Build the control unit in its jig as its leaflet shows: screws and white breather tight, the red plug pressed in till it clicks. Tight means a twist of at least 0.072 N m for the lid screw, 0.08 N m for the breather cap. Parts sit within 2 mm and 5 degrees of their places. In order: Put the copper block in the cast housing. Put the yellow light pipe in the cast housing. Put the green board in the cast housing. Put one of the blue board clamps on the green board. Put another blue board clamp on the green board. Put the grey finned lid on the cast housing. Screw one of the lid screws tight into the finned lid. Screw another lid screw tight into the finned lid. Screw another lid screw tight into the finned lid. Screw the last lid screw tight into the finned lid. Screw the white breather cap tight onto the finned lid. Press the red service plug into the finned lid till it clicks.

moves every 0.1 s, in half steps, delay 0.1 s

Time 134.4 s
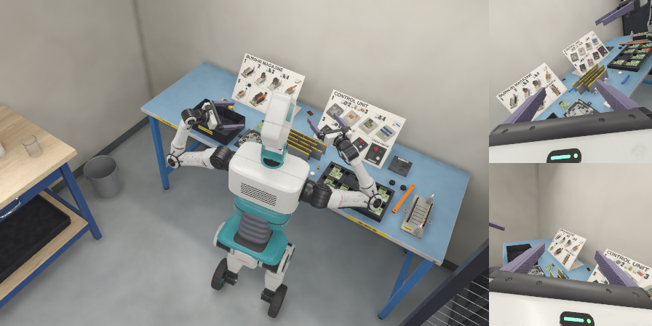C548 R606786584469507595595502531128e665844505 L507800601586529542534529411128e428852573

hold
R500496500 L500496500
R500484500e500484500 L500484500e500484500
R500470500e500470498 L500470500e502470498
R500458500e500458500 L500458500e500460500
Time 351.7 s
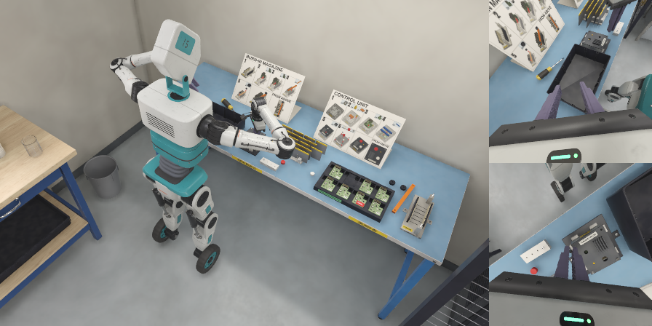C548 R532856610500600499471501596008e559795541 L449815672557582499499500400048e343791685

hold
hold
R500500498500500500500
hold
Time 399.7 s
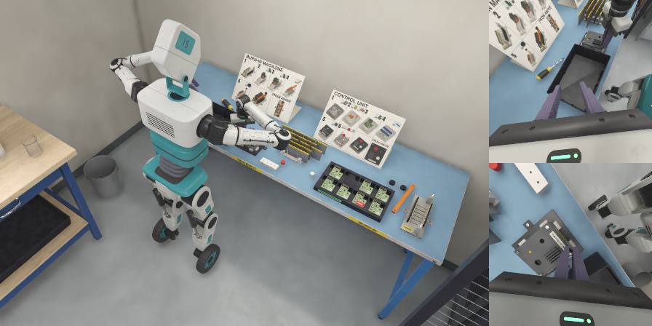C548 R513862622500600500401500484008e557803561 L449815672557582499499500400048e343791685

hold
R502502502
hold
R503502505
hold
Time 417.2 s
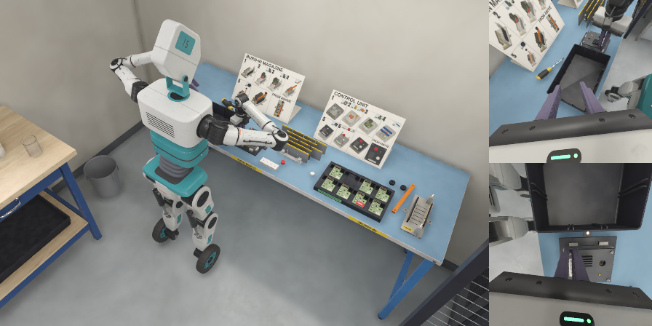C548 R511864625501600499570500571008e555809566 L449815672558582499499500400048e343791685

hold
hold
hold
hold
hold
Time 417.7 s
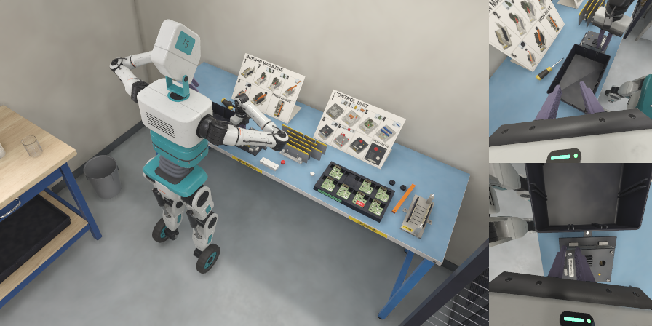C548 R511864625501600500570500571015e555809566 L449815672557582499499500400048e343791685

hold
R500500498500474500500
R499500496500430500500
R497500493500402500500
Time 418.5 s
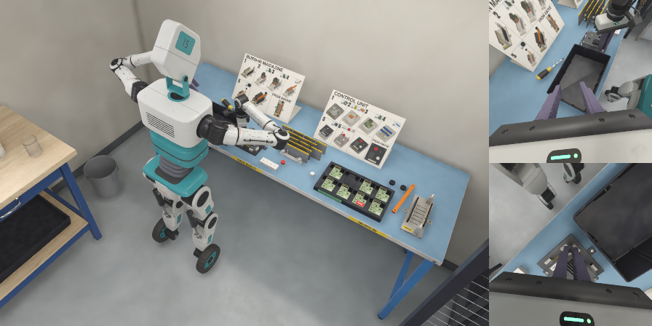C548 R511864624500600500480500598012e556806565 L449815672557582499499500400048e343791685

R503500492500390500500
R505500495498390500500
R507500497498392500500
R506500499500392500500
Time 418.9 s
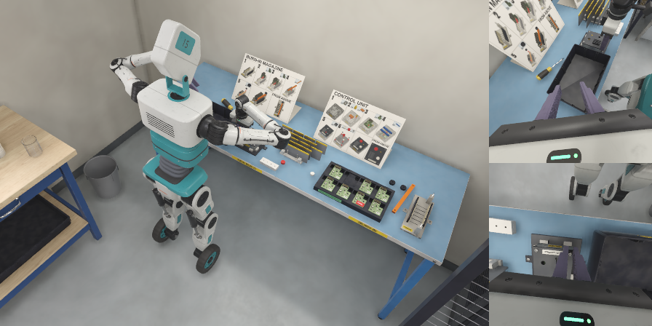C548 R512864622500600500414500551012e557803563 L449815672558582499499500400048e343791685

R506498499500392500500
R506498499498416500488
R504500499500460500500
R500500500500490500500
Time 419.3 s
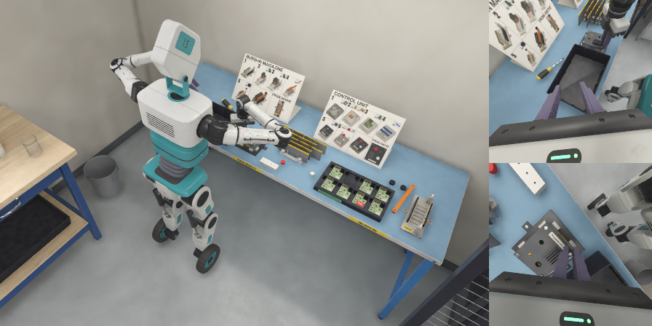C548 R513863622500600500401500485009e558800562 L449815672557582499499500400048e343791685

hold
R498500500500526500500
R496500499500570500500
R494500501500600500500
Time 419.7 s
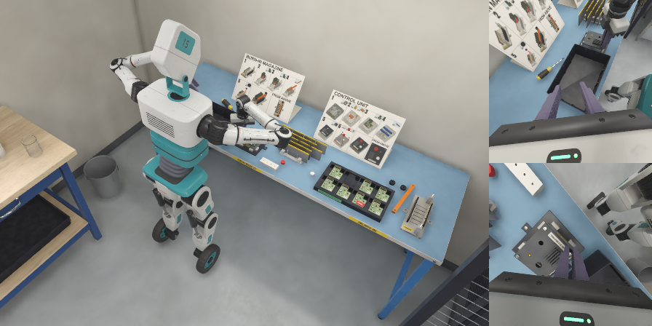C548 R513863622500600500400500499008e558801562 L449815672557582499499500400048e343791685

R493500503500608500500
R493500503500608500500
R495502505500608500500
R497502506502610500500
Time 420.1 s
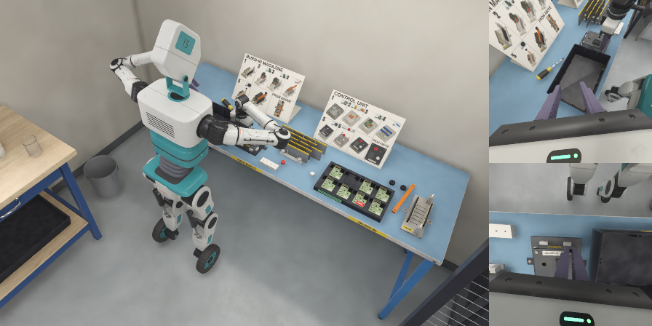C548 R511863623500600499439501579008e557804564 L449815672557582499499500400048e343791685

R497502506502610500500
R499502508500608500500
R501502506500608500500
R501502506502610500500e495506503
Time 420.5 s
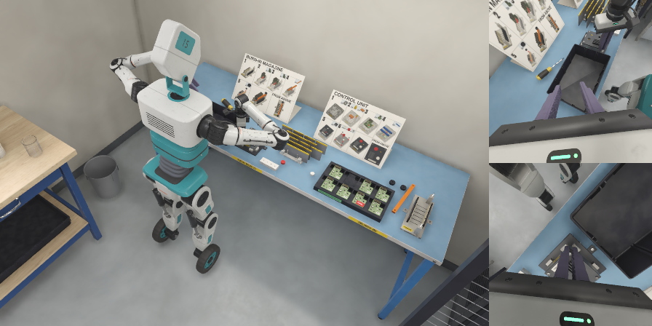C548 R511863624500600499507501600008e556806565 L449815672557582499499500400048e343791685

R503502507502610500500
R503502505500584500514
R502502502500540500504
hold
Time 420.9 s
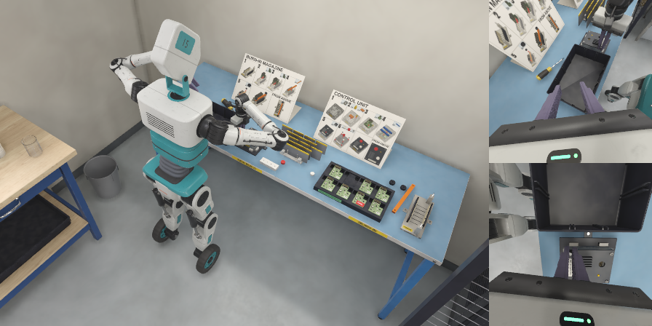C548 R511863625500600499569500572008e555808566 L449815672558582499499500400048e343791685

hold
hold
hold
R498500498500474500500
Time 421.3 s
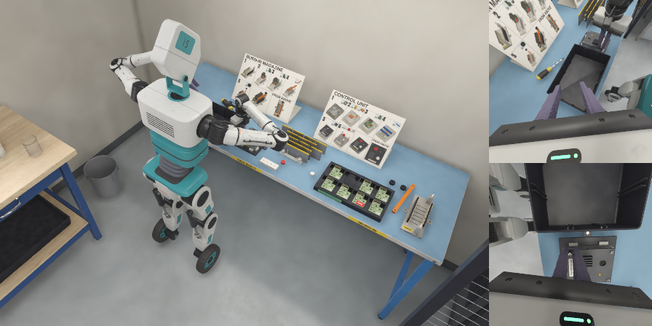C548 R512864625500600500570500571012e555809565 L449815672557582499499500400048e343791685

R497500495500430500500
R497500495500400500500
R499500494500392500500
R501498492500390500500
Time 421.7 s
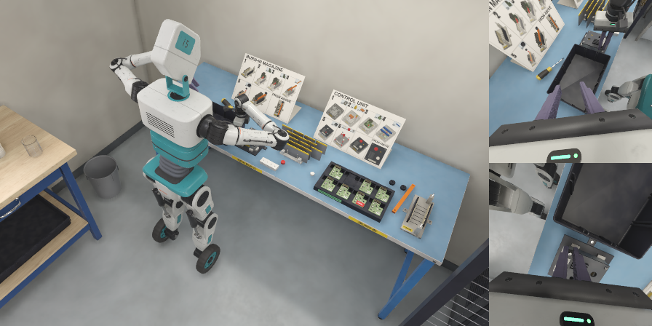C548 R511864624500600500522500598012e555807565 L449815672557582499499500400048e343791685

R501498492500390500500
R501500494498392500500
R503500494498392500500
R505500495500390500500
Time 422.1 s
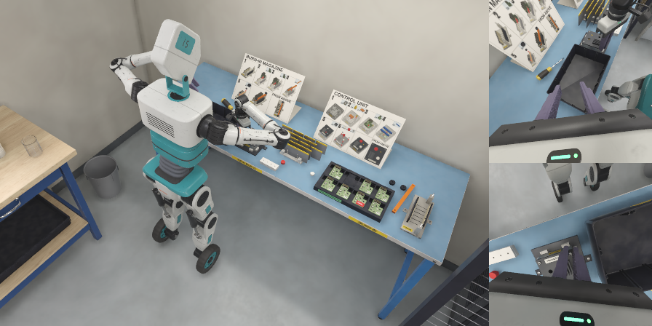C548 R511864623501600500442500582012e557804564 L449815672558582499499500400048e343791685

R507500497500390500500
R507500497498392500500
R508500499498392500500
R506500501500416500500
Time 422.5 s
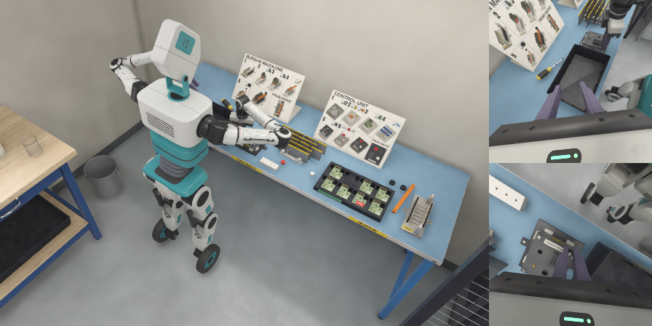C548 R513863622500600500401501512012e558801563 L449815672557582499499500400048e343791685

R502500500500460500500
hold
hold
R500500500500500500488
hold
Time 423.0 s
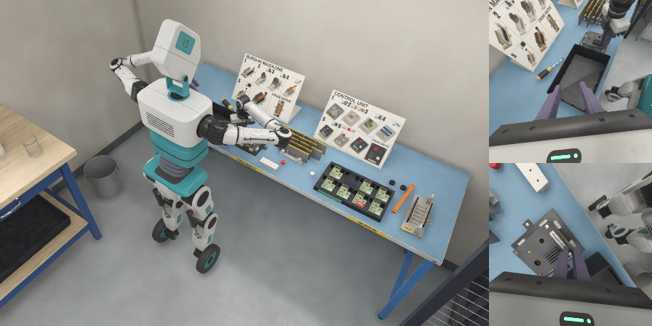C548 R513864622500600500401500483012e558800562 L449815672557582499499500400048e343791685

hold
hold
hold
hold
R500500500500508500500
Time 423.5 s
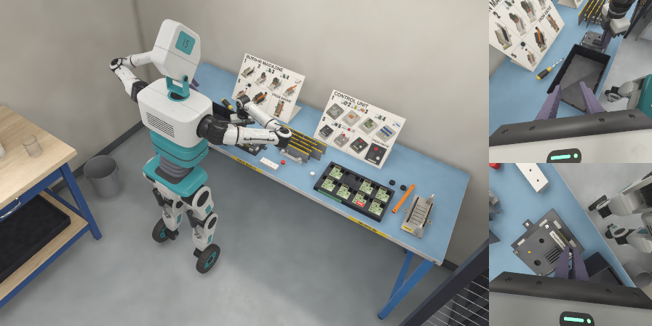C548 R513864622500600500401500483008e558800562 L449815672557582499499500400048e343791685

R498500500500548500500
R494500501500588500500
R494500501500604500500
R493500503502608500500
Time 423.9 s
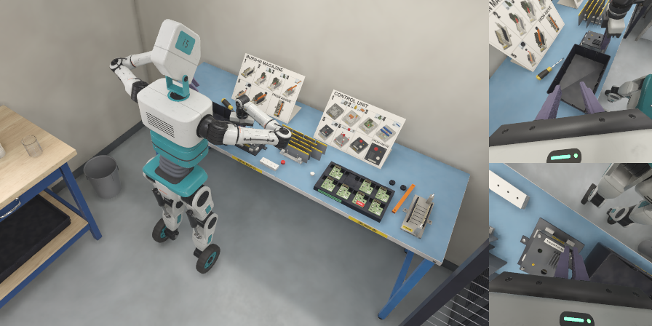C548 R512864622500600500404501528008e557801563 L449815672557582499499500400048e343791685

R495500505502610500500
R495500505500610500500
R497500506500608500500
R499500508502608500500
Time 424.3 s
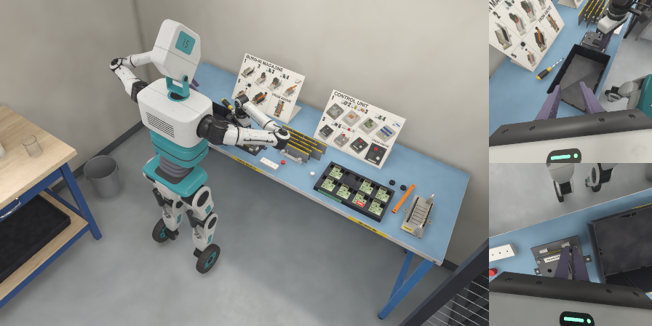C548 R511864623500600499457501590008e556804564 L449815672557582499499500400048e343791685

R501500508502610500500
R501500508502610500500e497506504
R503500507502608498500
R503500507502600498514
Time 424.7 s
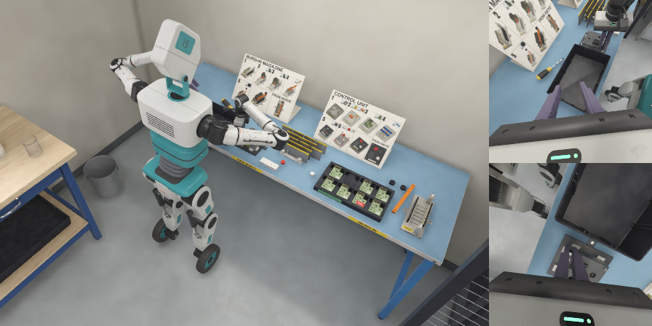C548 R511864625500600500538500593008e555807565 L449815672557582499499500400048e343791685

R503500505500564500504
hold
hold
hold
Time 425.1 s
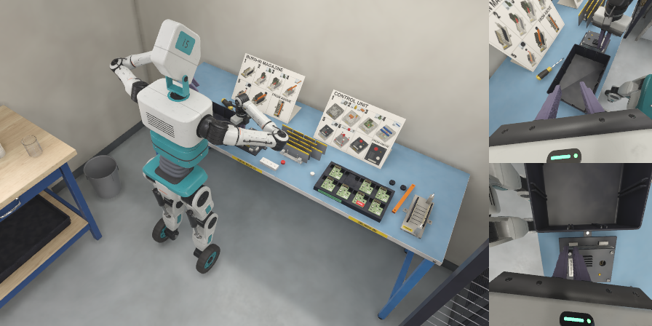C548 R512864625500600499570500571021e555808566 L449815672557582499499500400048e343791685

hold
R498500498500492500500
R499500496500454500500
R497500495500412500500
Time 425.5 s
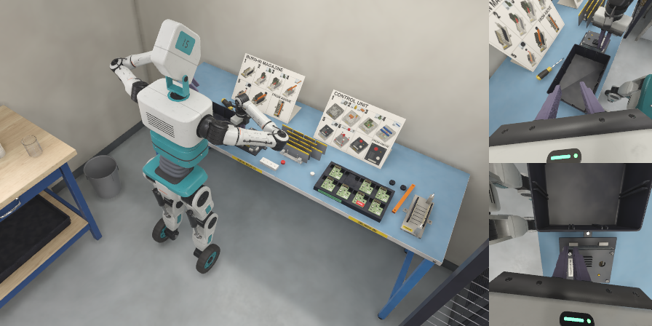C548 R511864625500600500564500576012e555808566 L449815672557582499499500400048e343791685

R497500493500394500500
R499500494500392500500
R501500494500392500500
R501500492498390500500
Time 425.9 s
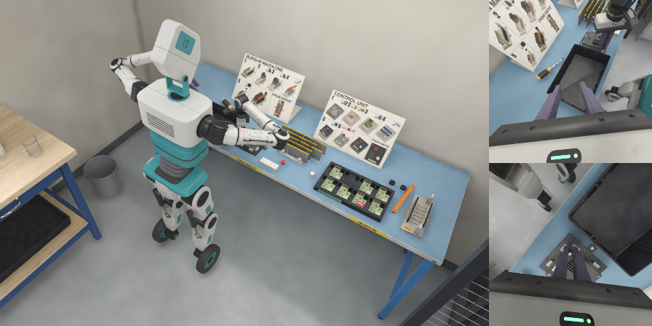C548 R511864624501600500491500600012e556806565 L449815672558582499499500400048e343791685

R501500492498390500500
R503498494500392500500
R507498495500392502500
R509500497498390500500
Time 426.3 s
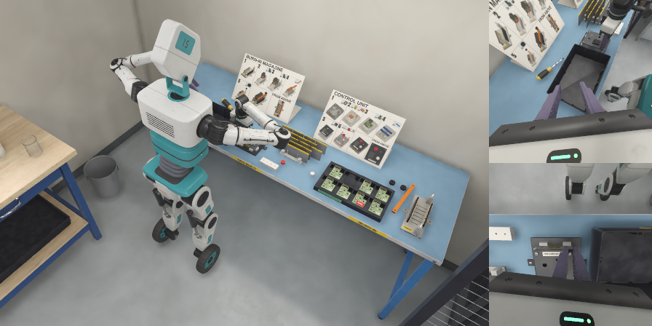C548 R512863622500600500420500560012e557803563 L449815672558582499499500400048e343791685

R506500499498390500500
R506500499500400500488
R504500499500438500500
R502500500500478500500
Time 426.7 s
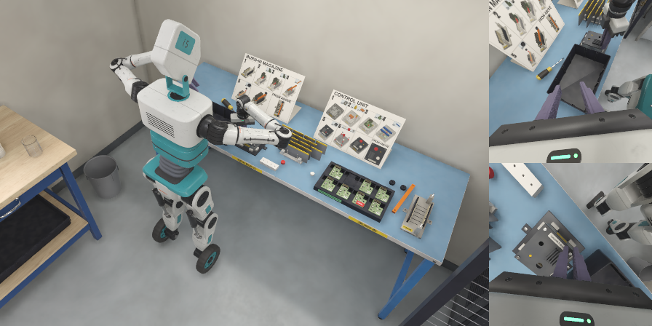C548 R513863622500600500401500488012e558800562 L449815672557582499499500400048e343791685

hold
R502500502500508500500
R498500502500548498500
R496500501500590498500
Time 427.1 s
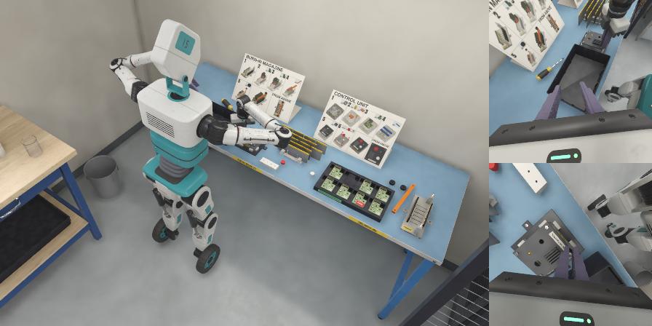C548 R513863622500600500400500490008e558800562 L449815672558582499499500400048e343791685

R495500503502606500500
R495500505502610500500
R495500505500612500500
R497500508500612500500
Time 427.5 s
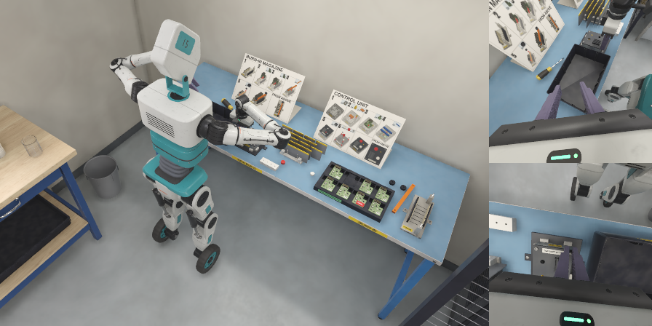C548 R511863623500600500431500572008e557804564 L449815672557582499499500400048e343791685

R499500508500610498500
R501500508502610498500
R503500509502610498500
R503500509502610500500e495506505
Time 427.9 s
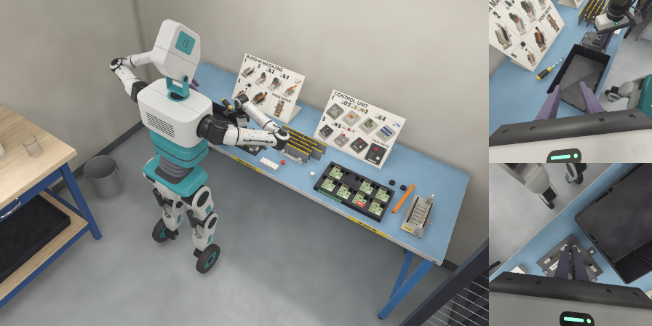C548 R511863624500600500497500600008e556806565 L449815672558582499499500400048e343791685

R505500507502610500500
R505500507500602498515
R506500503500562498504
R504500501500522498500
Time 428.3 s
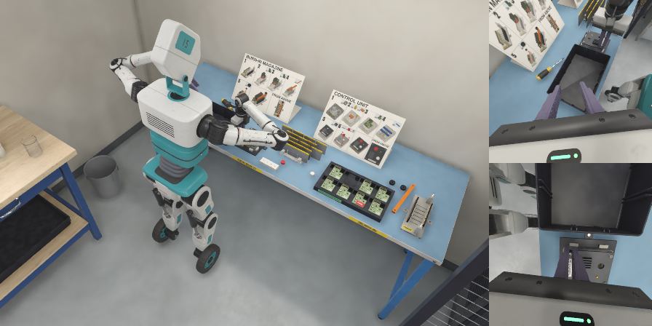C548 R511864625500600499567500574008e555808566 L449815672558582499499500400048e343791685

hold
R500500500500490500500
R498500498500452500500
R497500495500412500500
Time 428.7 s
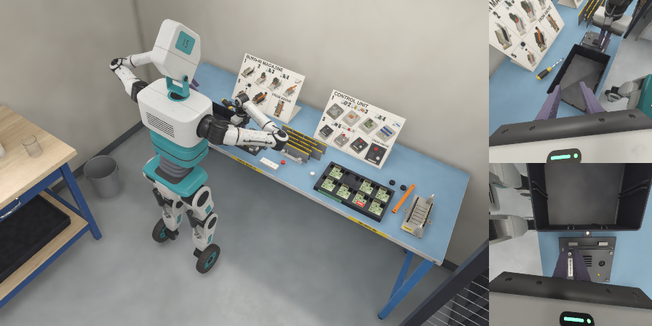C548 R512864625500600499565500576012e555808566 L449815672557582499499500400048e343791685

R497500493500394500500
R497500491500390500500
R499500492500390500500
R501500492498392500500
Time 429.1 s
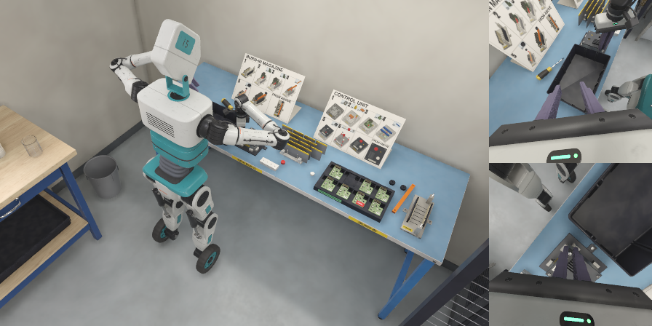C548 R511863624501600500490500600012e556806565 L449815672557582499499500400048e343791685

R503500494498392502500
R505500495500390502500
R507500495500390500500
R507500497500392500500
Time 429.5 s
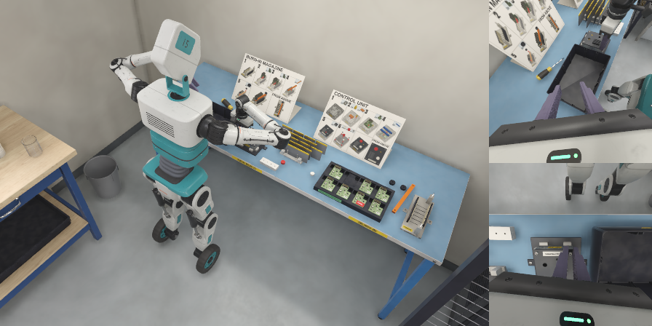C548 R512864622500600500420500559012e557803563 L449815672558582499499500400048e343791685

R506500499498392500500
R506500499498398500500
R504500501500436500500
hold
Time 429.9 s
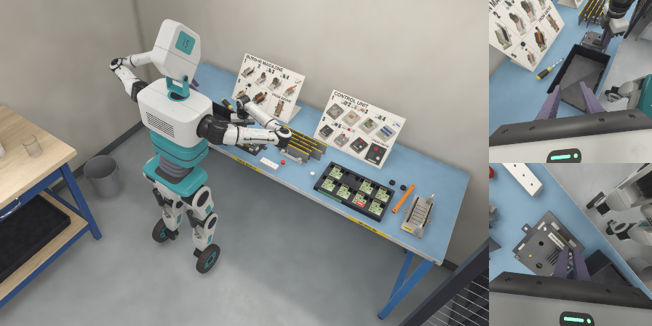C548 R513864622500600499401500487012e558800562 L449815672557582499499500400048e343791685

hold
hold
R500500500500500500488
hold
hold
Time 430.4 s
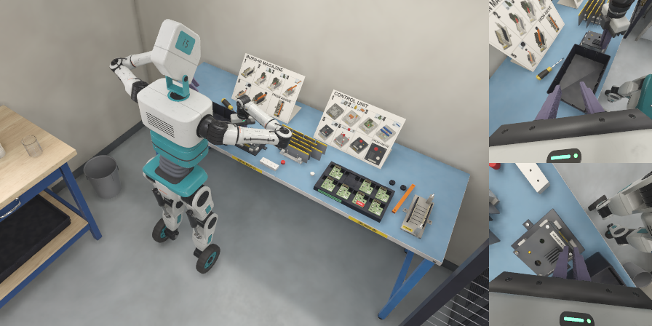C548 R513864622500600500401500484012e558800562 L449815672557582499499500400048e343791685

hold
hold
hold
R500500500500526498500
R498500502500570498500
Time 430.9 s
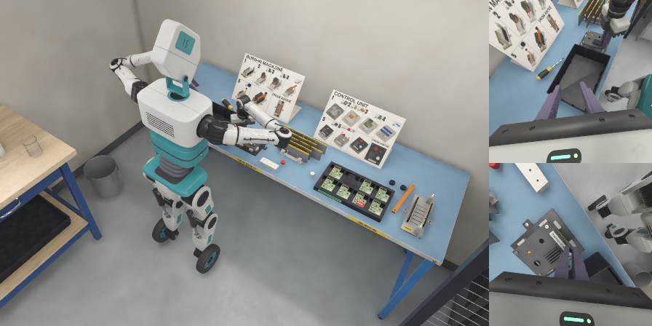C548 R513864622500600500401500486008e558800562 L449815672558582499499500400048e343791685

R496500501500600500500
R495500503500608500500
R495500505500610498500
R497500506502610498500
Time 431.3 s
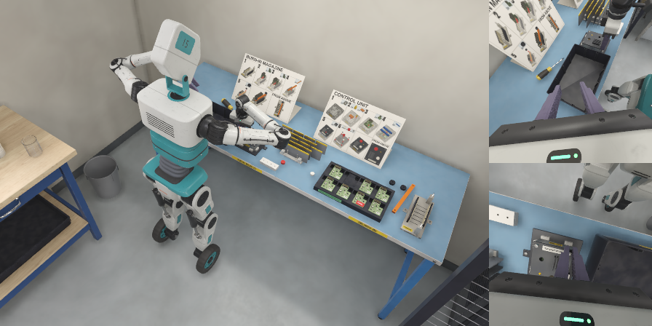C548 R512864623500600499424501565008e557803564 L449815672557582499499500400048e343791685

R499500508502610500500
R499500508502610500500e497506506
R501500508500610500500
R503500509500608500500
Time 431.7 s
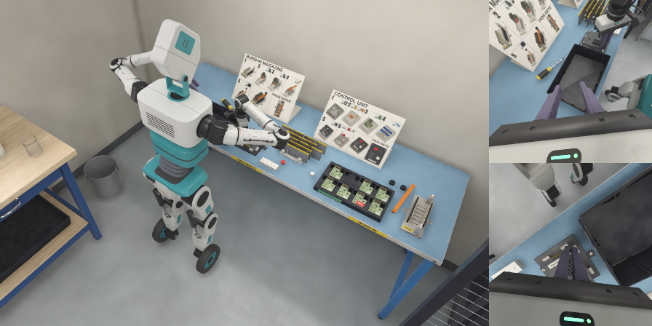C548 R511864624500600500487500599008e556805564 L449815672557582499499500400048e343791685

R505500507502608498500
R505500507502610498500
R505500505500586498514
R504500503500540498504
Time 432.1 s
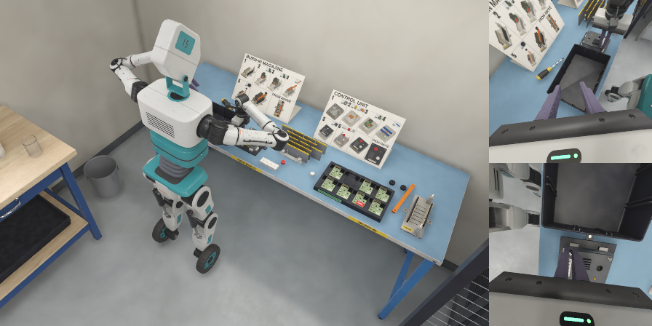C548 R511864625500600500563500578008e555808565 L449815672558582499499500400048e343791685

hold
hold
hold
hold
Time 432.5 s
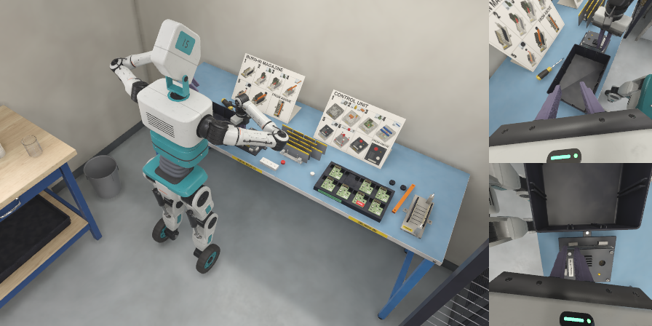C548 R512864625501600500570500571012e555808565 L449815672557582499499500400048e343791685

R498500498500474500500
R497500495500430500500
R497500495500402500500
R499500494498392500500
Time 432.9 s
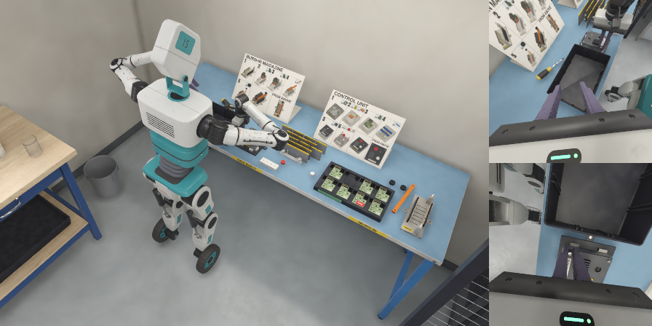C548 R511864625501600500541499591012e555807565 L449815672557582499499500400048e343791685

R499500492498390500500
R501500492500392502500
R503500494500392502500
R503498494498390500500
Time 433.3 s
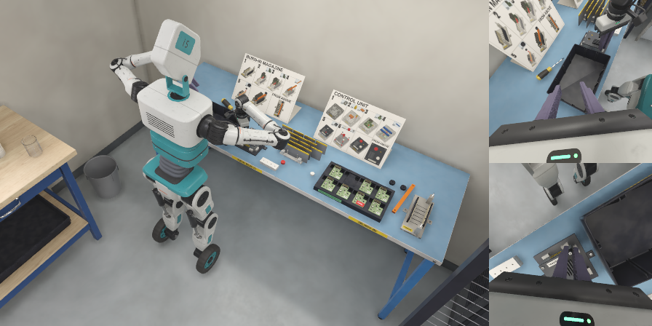C548 R512864623500600500461500592012e556804564 L449815672558582499499500400048e343791685

R505498495498390500500
R507500497500392500500
R507500497500392500500
R507500497500390500500
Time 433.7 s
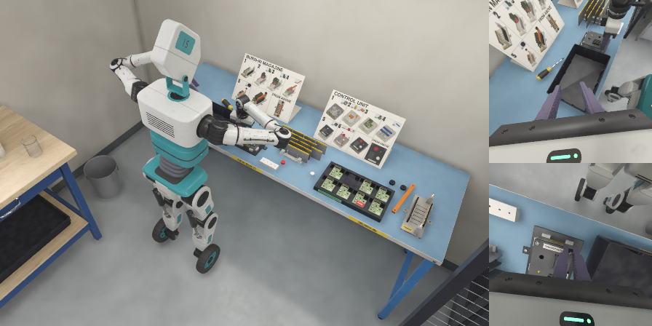C548 R513863622500600500402500522012e558801562 L449815672557582499499500400048e343791685

R504500499500416500488
R502500500500460500500
hold
hold
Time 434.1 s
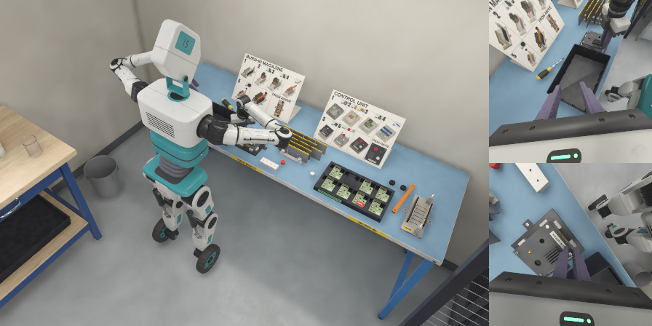C548 R513863622500600500401500483012e558800562 L449815672557582499499500400048e343791685

hold
hold
R502500500500526498500
R498500502500570498500
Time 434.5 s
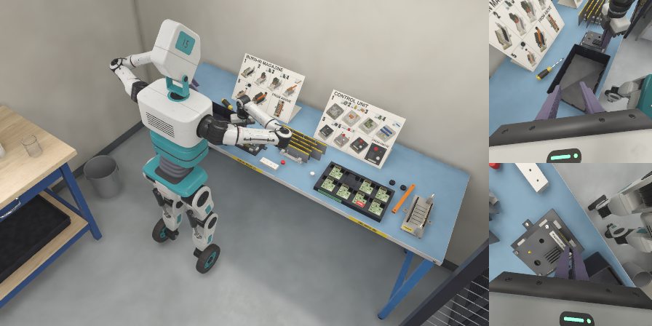C548 R513863622500600500401500486007e558800562 L449815672558582499499500400048e343791685

R495500503500600500500
R495500503500610500500
R497502506500610500500
R497502506502610498500
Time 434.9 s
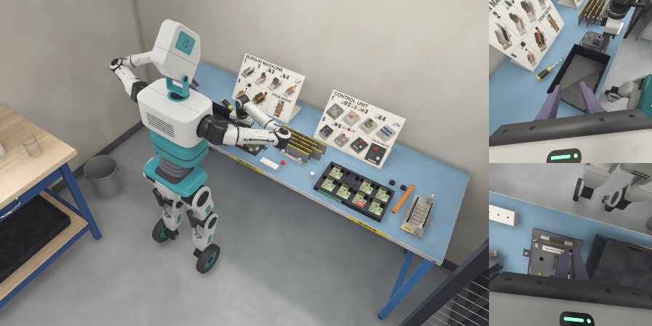C548 R512863622500600499417500556007e557802563 L449815672557582499499500400048e343791685

R499502508502612498500
R501502508500612500500e497506506
R503502509500610500500
R503502509502610498500
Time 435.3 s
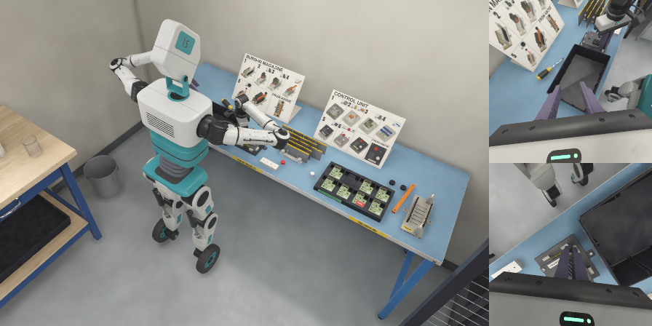C548 R511863624500600499486501599007e556805565 L449815672558582499499500400048e343791685

R505502509502612498500
R507502507502612500500
R507502505500586500514
R506502503500542498505
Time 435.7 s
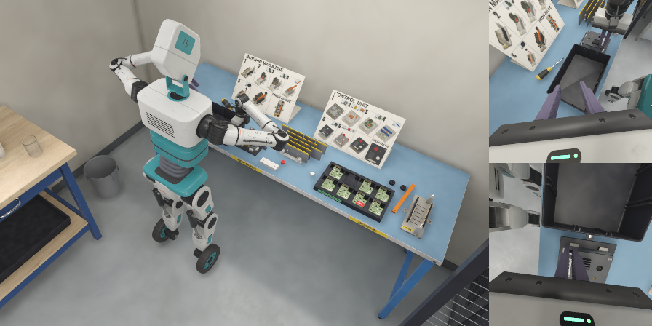C548 R511863625500600500566501575007e555808565 L449815672558582499499500400048e343791685

hold
hold
hold
hold
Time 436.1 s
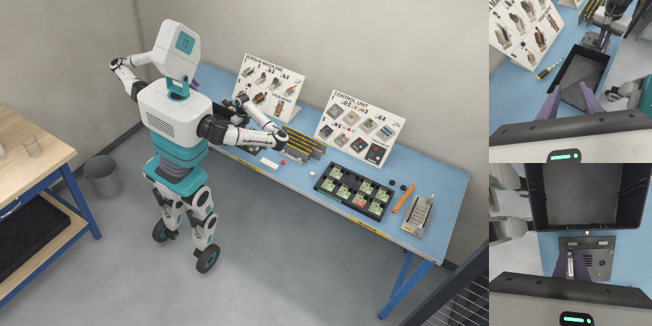C548 R512864625500600500570500571012e555808565 L449815672557582499499500400048e343791685

R498500498500474500500
R497500495500430500500
R497500495500402500500
R497500493500392500500
